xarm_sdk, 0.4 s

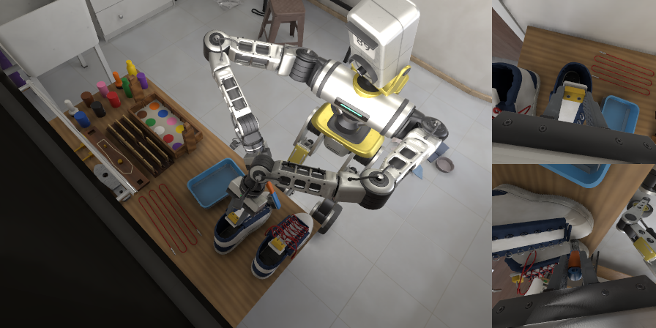R 382 -112 915, 19 56 -80, -89 -25 -38, 21. L 564 -94 962, 45 -5 -89, -11 -99 0, 35. Base. Camera 820 93 1859, -41 -27 -87, -62 78 5
right.set_servo_cartesian([382.1, -111.6, 915.2, -154.5, 27.0, -62.2])
right.set_gripper_position(166)
left.set_servo_cartesian([564.5, -93.7, 961.9, -179.9, -27.0, -6.3])
left.set_gripper_position(267)
base.move(0.0, 0.0, 0.0)

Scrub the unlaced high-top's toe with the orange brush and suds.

right.set_servo_cartesian([387.0, -93.3, 891.3, -155.2, 26.2, -62.9])
right.set_gripper_position(0)
left.set_servo_cartesian([564.3, -93.6, 961.6, -180.0, -26.7, -6.5])
left.set_gripper_position(2)
